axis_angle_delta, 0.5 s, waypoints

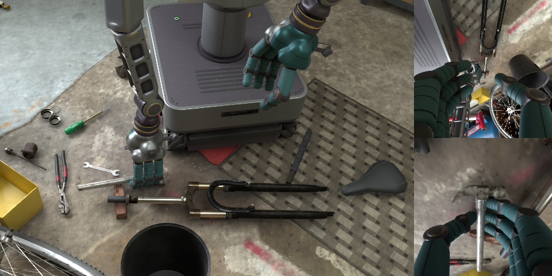R 404 -372 35, 12 -12 -99, 98 20 9, 17, tips 0 -29 231, 37 17 234, 0 16 234, -37 15 234. L 500 -14 514, 0 -29 -96, 100 -6 2, 59, tips 0 45 232, 37 -41 234, 0 -42 235, -37 -41 234. Camera 1372 -420 1402, -62 18 -76, 20 98 7

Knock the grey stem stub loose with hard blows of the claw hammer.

right position: 0.1 0.0 1.2; rotation: -0.58 0.26 0.77 0.2; gripper: 0.2; thumb: 0.0 1.8 -0.7; index: 0.0 -1.0 -0.4; middle: 0.0 -0.9 -0.4; ring: 0.0 -0.8 -0.3
left position: 0.0 0.0 0.0; gripper: 5.9; thumb: 0.0 0.1 0.0; index: 0.0 0.0 0.0; middle: 0.0 0.0 0.0; ring: 0.0 0.0 0.0
